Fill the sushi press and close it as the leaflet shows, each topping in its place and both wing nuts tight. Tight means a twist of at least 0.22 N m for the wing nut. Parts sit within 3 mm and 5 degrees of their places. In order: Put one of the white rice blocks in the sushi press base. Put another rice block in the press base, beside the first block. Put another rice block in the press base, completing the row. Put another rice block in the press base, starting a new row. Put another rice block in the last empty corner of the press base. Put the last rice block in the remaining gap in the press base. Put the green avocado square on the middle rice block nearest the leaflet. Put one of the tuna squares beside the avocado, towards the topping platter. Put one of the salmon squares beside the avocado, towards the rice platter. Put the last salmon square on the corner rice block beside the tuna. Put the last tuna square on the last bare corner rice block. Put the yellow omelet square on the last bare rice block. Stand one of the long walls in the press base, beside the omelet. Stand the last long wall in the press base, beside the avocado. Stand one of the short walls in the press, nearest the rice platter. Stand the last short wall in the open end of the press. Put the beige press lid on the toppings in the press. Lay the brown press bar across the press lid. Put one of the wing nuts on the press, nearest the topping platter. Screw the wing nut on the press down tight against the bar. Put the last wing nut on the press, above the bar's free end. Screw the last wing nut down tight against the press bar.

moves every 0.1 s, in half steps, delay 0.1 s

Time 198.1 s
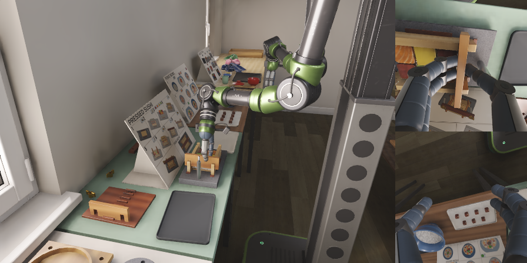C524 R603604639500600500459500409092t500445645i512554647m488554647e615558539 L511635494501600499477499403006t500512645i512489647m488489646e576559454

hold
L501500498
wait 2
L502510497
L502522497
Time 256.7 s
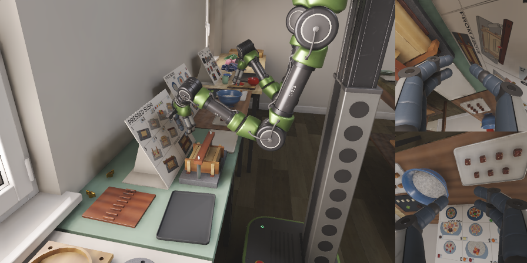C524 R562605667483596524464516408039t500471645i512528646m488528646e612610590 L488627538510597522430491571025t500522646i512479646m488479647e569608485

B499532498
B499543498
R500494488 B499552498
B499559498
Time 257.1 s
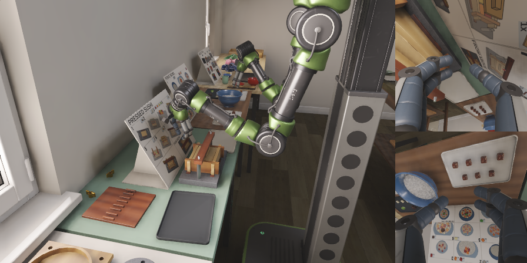C524 R558604649483595524463517409039t500471645i512528646m488528646e608610573 L484627521510597522431491572025t500522646i512479646m488479647e565608468

B498561498
B498560497
B499557497
B499551498
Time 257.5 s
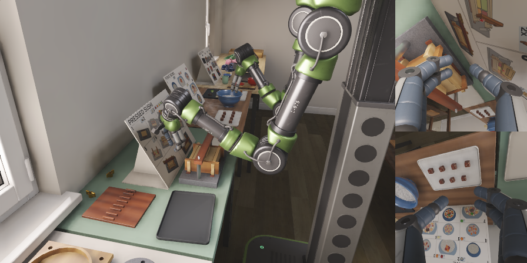C524 R553604623483595525462517409039t500471645i512528646m488528646e602610547 L478627496511597523431491572025t500522646i512479646m488479647e558608443

B499541499
B499530499
B500518499
hold
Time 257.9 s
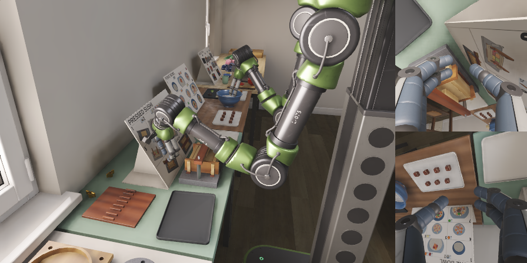C524 R550604609483595525462517409039t500471645i512528646m488528646e599610534 L474627482511597523432491572025t500522646i512479646m488479647e555608429

hold
hold
hold
hold
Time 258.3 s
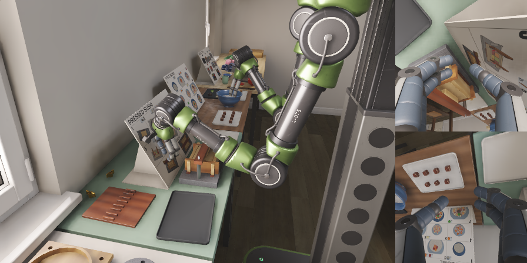C524 R550605611483596524462516409039t500471645i512528646m488528646e599610534 L474627484511597522432491573025t500522646i512479646m488479647e555608429

hold
hold
hold
hold
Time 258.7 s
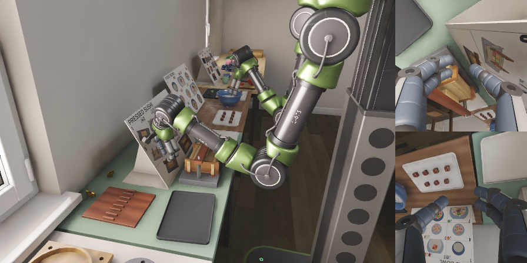C524 R550604610483595525462517409039t500471645i512528646m488528646e599610534 L474627483511597522432491572025t500522646i512479646m488479647e555608429

hold
R501496498e494506506 L501498498e496506502
Re489514510 L501496498e493514503
Re482524517 Le488522504
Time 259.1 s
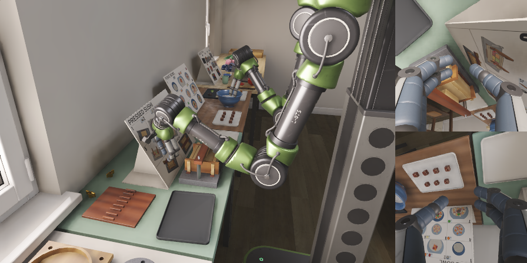C524 R550604610483595525462517409039t500471645i512528646m488528646e598611534 L474627483511597522432491573025t500522646i512479646m488479647e554608429

Re476532523 Le484530507
Re473538528 Le481538507
Re469542532 Le479542508
Re465542535 Le476544509
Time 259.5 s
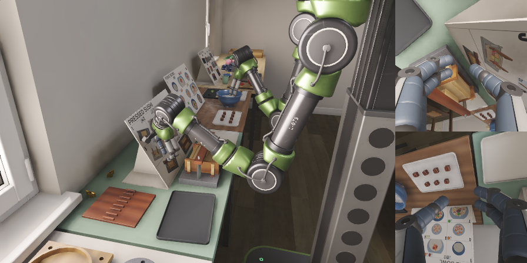C524 R550604610483595525462517409039t500471645i512528646m488528646e595616538 L474627484511597522432491572025t500522646i512479646m488479647e552614430

Re464542536 Le475544510
Re465538535 Le476542509
Re470534531 L501500498e479536508
R503500499e475526525 L501500498e481528507
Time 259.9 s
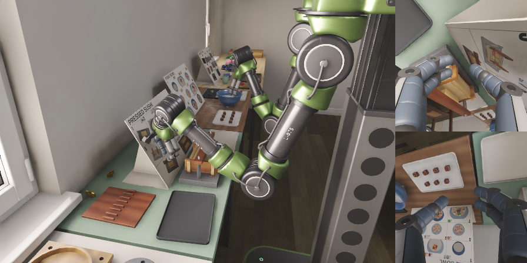C524 R550604610483595525462517409039t500471645i512528646m488528646e589622543 L474627484510597522432491572025t500522646i512479646m488479647e548620432

Re482520517 Le487520506
hold
hold
hold
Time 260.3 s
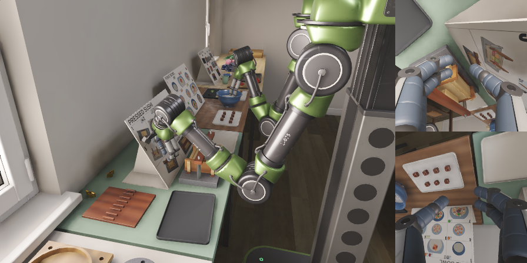C524 R550604610483595525462517409039t500471645i512528646m488528646e587625546 L474627484511597522432491572025t500522646i512479646m488479647e547623432

hold
L499506467503500502500
L492508432504498505500
L472504392505498503500
L445500375
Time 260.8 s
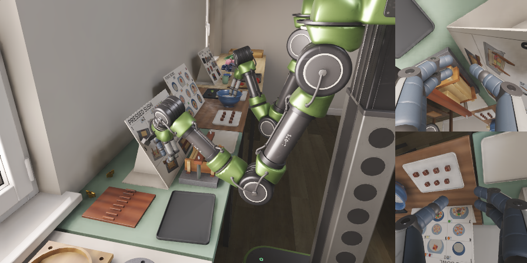C524 R550604610483595524462517409039t500471645i512528646m488528646e587625546 L473627478509597524432489572025t500522646i512479646m488479647e549624429

L405508407503500499500
L369526457501502498500
L352548515499502497500
L347562554499500497500
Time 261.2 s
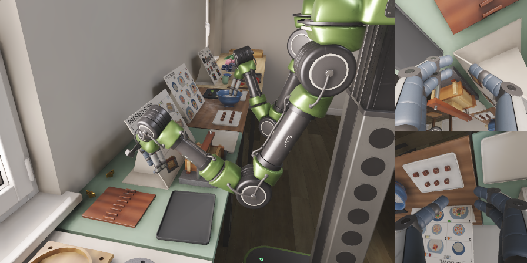C524 R550604610483595525462517409039t500471645i512528646m488528646e587625546 L458630465510596525432488572025t500522646i512479646m488479647e537620427

L351568580
L357568593498498499500
L364560604497498501500
L377548610496498502500
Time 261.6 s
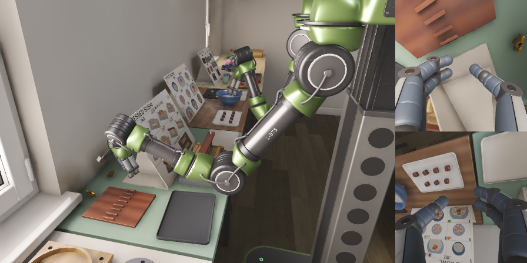C524 R550604610483595525462517409039t500471645i512528646m488528646e587625546 L434641476513596525431491572025t500522646i512479646m488479647e519608434

L400532603495498504500
L428518587496498507500
L460510558
L481506531
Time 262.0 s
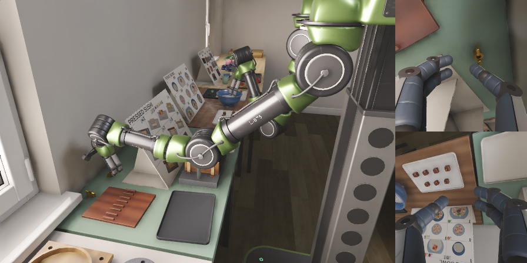C524 R550604610483595525462517409039t500471645i512528646m488528646e587625546 L418646491512597523431492572025t500522646i512479646m488479647e506594442

hold
R502498497
hold
L502500501
